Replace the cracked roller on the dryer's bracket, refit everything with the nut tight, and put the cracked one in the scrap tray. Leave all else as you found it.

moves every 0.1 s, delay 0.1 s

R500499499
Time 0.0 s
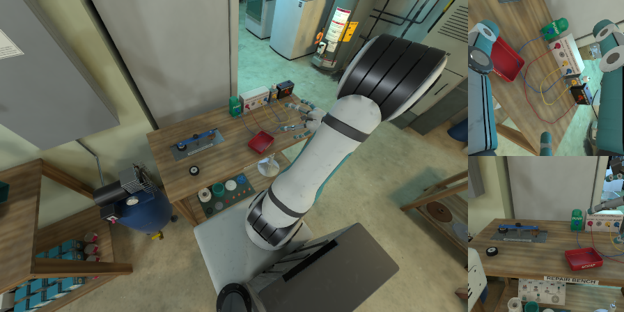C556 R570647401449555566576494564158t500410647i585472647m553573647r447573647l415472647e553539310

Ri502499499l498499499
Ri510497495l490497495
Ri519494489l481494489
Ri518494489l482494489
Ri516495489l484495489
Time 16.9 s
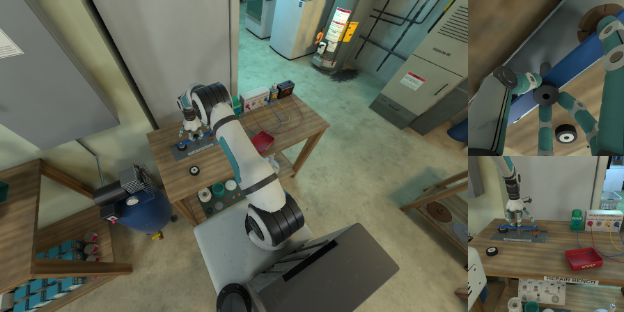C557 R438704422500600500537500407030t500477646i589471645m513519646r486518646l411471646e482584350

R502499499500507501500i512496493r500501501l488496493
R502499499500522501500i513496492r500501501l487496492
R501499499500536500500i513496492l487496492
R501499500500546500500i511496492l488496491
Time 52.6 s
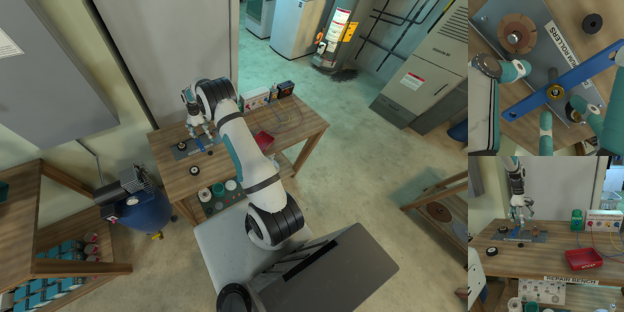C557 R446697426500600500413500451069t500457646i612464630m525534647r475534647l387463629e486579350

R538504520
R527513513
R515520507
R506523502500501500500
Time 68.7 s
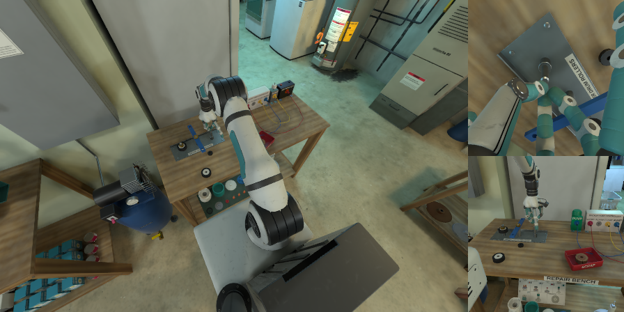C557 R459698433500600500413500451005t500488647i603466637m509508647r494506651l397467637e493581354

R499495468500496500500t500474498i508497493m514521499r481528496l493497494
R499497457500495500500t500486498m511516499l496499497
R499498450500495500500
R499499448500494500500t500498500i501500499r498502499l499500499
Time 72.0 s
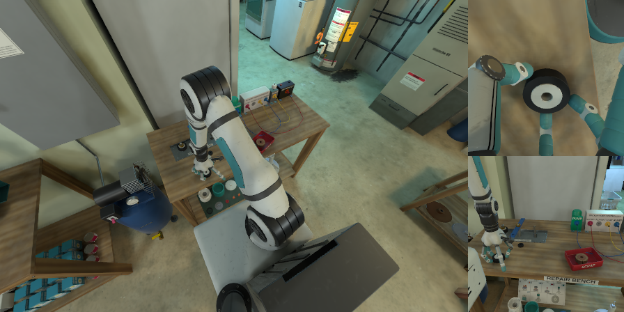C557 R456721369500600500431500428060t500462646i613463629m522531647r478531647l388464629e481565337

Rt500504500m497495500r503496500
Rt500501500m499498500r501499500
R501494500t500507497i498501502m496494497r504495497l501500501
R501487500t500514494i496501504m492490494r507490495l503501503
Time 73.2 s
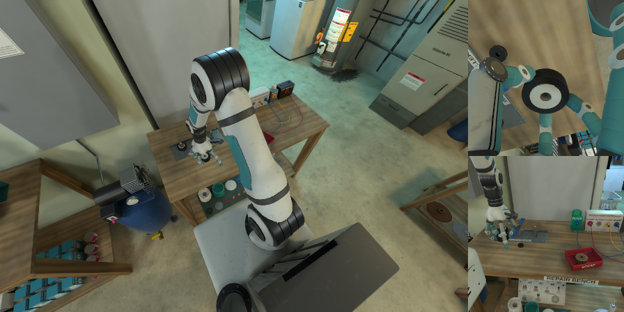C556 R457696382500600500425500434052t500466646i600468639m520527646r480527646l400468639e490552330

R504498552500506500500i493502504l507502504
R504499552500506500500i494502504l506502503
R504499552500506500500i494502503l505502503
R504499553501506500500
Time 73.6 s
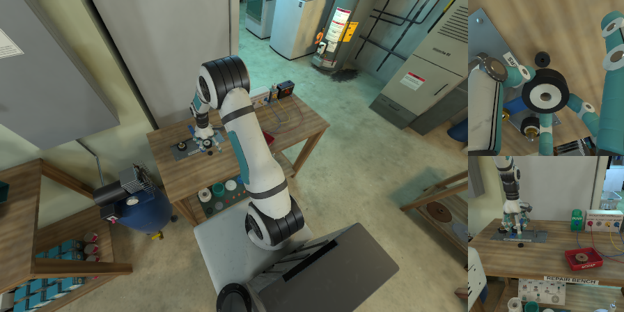C557 R458696404500600499419500441052t500466646i593470644m520527646r480527646l407470643e492560339

R504499552501505500500i499501500l503501502
R504499550501505500500i499500500
R504500544501505501500
R503502535501504501500
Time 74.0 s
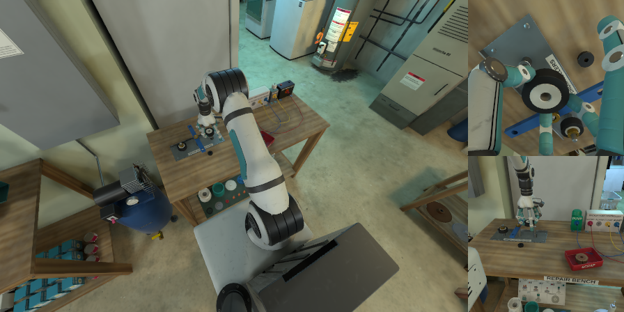C557 R459696426500600500415500448052t500466646i589471645m520527646r480527646l411471645e493572349

R502506521500503500500
R501509509500502500500
R501506502501501500500
R501501499
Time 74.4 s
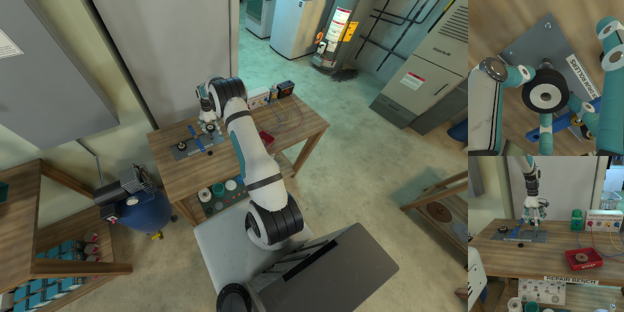C557 R460699434500600499413500451052t500466646i589471645m520527646r480527646l411471645e493582355

hold
hold
R501503499
R500507498
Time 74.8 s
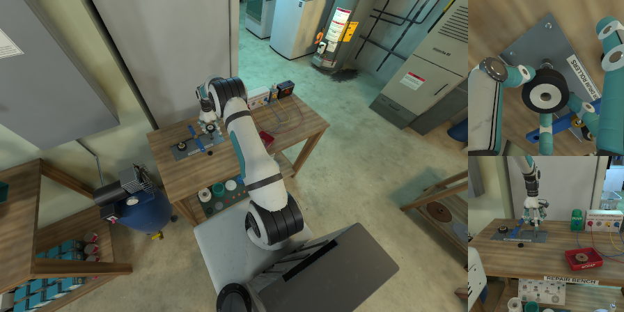C557 R459699434500600500413500451052t500466646i589471645m520527646r480527646l411471645e493582355

R500510498
R501510499
R501513499
R501516499
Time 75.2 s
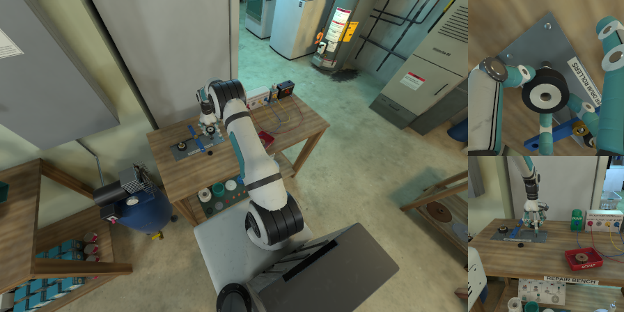C557 R459704434500600500413500451052t500466646i589471645m520527646r480527646l411471645e492584356

R501519499
R501519500
R501515499
R501510499t500512495m493491496r507491496
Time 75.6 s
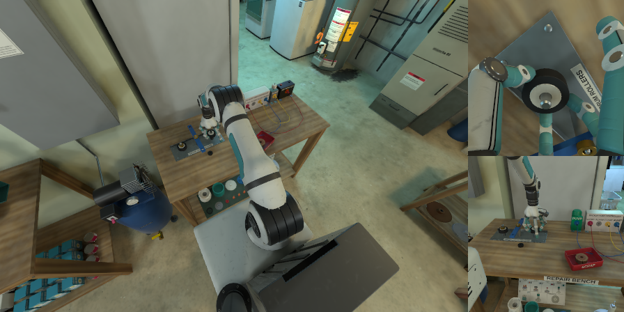C557 R459712434500600500413500451052t500466646i589471645m520527646r480527646l411471645e492590357

R501504499t500504499m497497499r503497499
Rt500499500m500501500r500501500
hold
Rt500499500m500501500r499501500
Rm501501500
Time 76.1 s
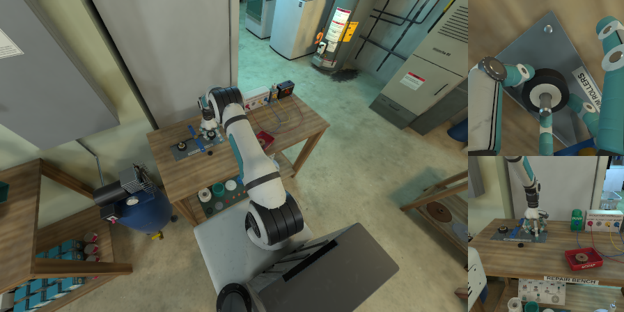C557 R459714434500600500413500451055t500464646i589471645m521529647r479528646l411471645e491591358

Rt500497500m502502500r498502500
Rt500496500m503503500r497504500
Rr498503500
R501498500i511496494m502503500l488496494
R501493500i513496493r499501500l487495492
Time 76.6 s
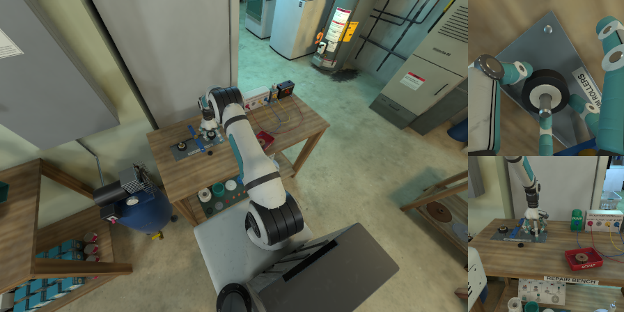C557 R459715434500600500413500451063t500460646i589471645m523531647r477532646l411471645e491591358

R501485500i517495490l487495492
R501473499i515496490r500501500l493498494
R500464498t500501500i512496490m499499500r501499500l488496490
R493464495t500504500m497496500r503496500
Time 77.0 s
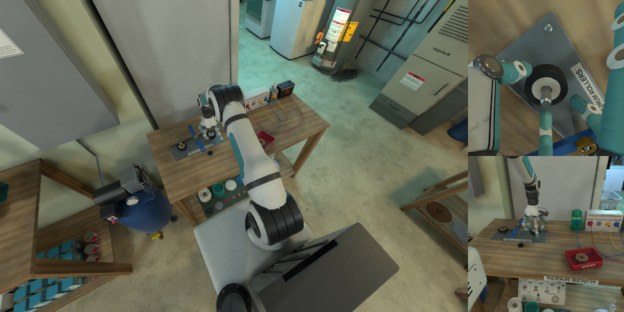C557 R459709434500600500413500451065t500460646i606466635m524533647r476532646l398467638e492587357

R485470491t500508500m495493500r505493500l491497492
R472482485t500510500i503499497m493491500r507491500
R463493479t500511500m493491500r507491500
R461499477t500503499i503499497m497497499r502497499
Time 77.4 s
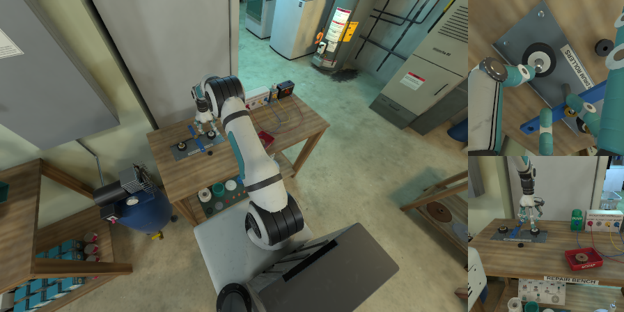C557 R453697431500600500413500451051t500467646i609464632m520527647r480527647l389464631e490580352

R466500480t500499500m499499500r500499500
R478504487t500501501i503499497m499498500r501498500
R490507493t500502500m499498500r501498500
R498505497t500509497i501500499m495493497r505493497l501500500
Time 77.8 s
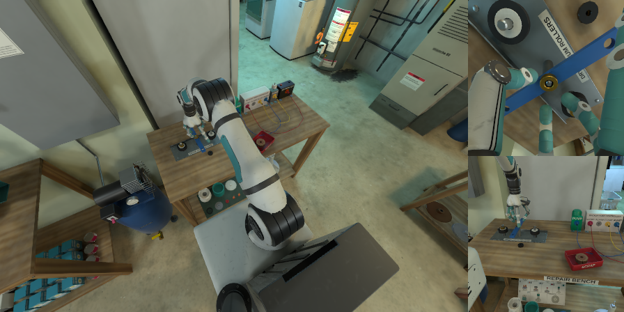C557 R439697423501600500413501451042t500470646i610464632m517523647r483523646l389464631e483580349

R501501499t500501500i503499497m499498500r501499500l498499498
Rt500502499m499498499r501499499l498499498
Rt500506498i501500499m496495498r504496498l499500499
R501499500t500499501i504499497m500501501r499501501l497499497
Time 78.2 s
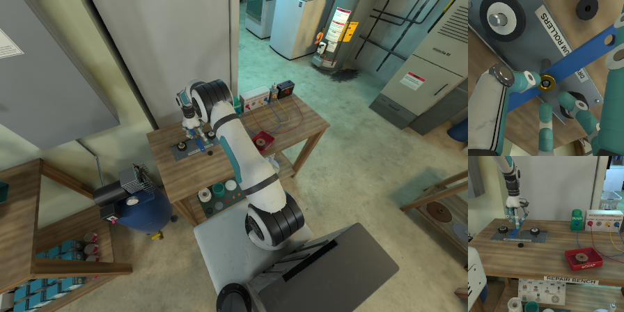C557 R438699422500600500413500451033t500475646i609464633m514519646r486519645l390464632e482581349

R501502500t500503499i502499498m498497499r502498499l499500499
R501506500t500496502i504499496m503504502r498503502l496499496
R502509500
R502511500t500497502
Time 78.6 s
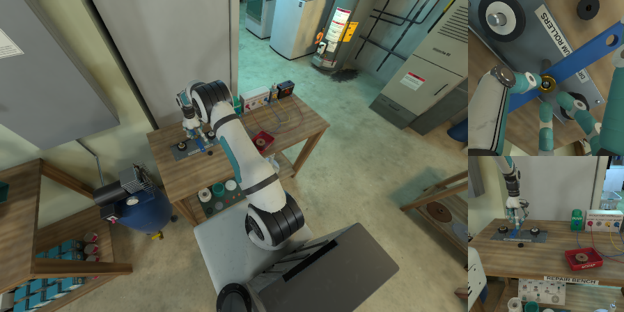C557 R438700422500600500413500451028t500477645i611464631m513518645r487518645l391464633e482582349

R501509500l498499498
R501506500t500501500m499499500r500499500l496499496
Rt500505500m497496500r502497500
Rt500505500l496499496
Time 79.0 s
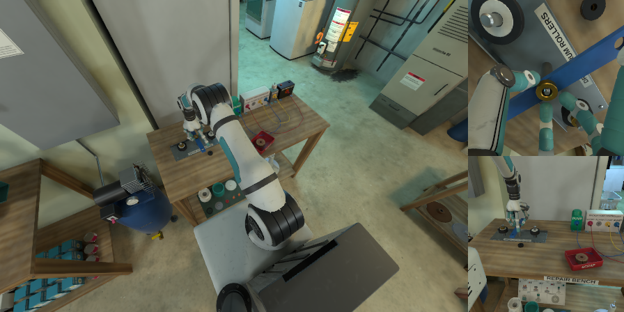C557 R438704422500600500413500451034t500475647i613464629m515521647r486520646l391464633e482584350

R501499499t500505500m497496500r503497500
Rt500505500m497496500r503496500
Rt500500499m500499500
Rt500502499m499498499r500499500
